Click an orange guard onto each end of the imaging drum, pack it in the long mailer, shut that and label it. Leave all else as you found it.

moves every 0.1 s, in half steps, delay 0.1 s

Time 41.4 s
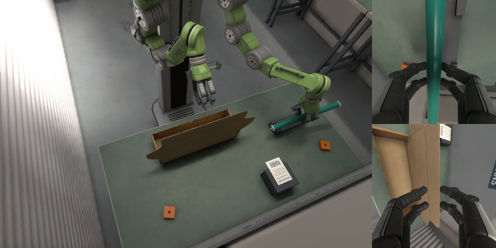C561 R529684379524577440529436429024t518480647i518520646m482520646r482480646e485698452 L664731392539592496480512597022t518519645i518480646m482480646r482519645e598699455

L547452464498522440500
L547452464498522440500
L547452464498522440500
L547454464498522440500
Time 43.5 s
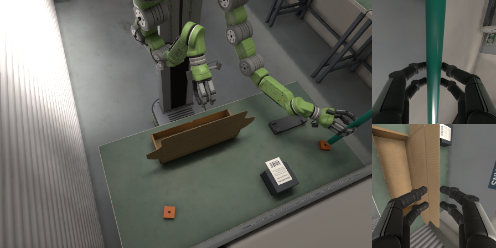C561 R529684379524577440529436429024t518480647i518520646m482520646r482480646e485698452 L696712369592500461539500592022t518519645i518480646m482480646r482519645e595712458

L497502501
hold
hold
hold
hold
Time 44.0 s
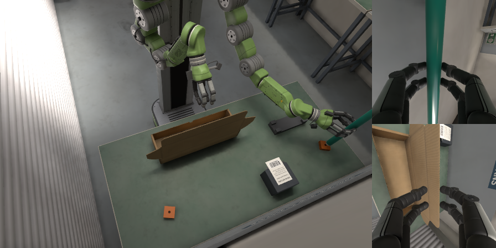C561 R529684379524577440529436429024t518480647i518520646m482520646r482480646e485698452 L696713368592499461539499592022t518519645i518480646m482480646r482519645e595712457

L497504501
L497510503501500503500
L495514502
L497514503
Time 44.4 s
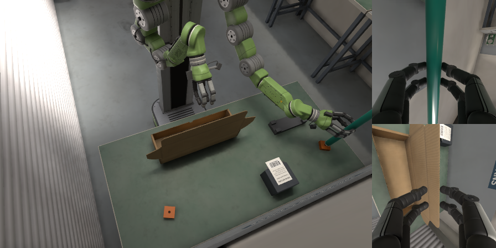C561 R529684379524577440529436429024t518480647i518520646m482520646r482480646e485698452 L696715368592501461539499592022t518519645i518480646m482480646r482519645e595712457

L497514501
L497510501
L497506503
hold
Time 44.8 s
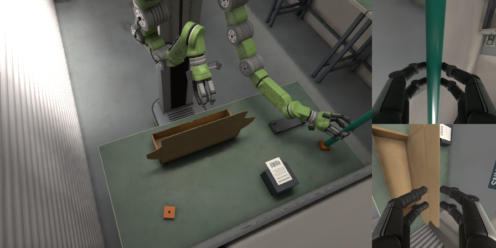C561 R529684379524577440529436429024t518480647i518520646m482520646r482480646e485698452 L695718368592501461539499592022t518519645i518480646m482480646r482519645e595712457

hold
L499500502
L499502502
L499512502
L499522502502500501500
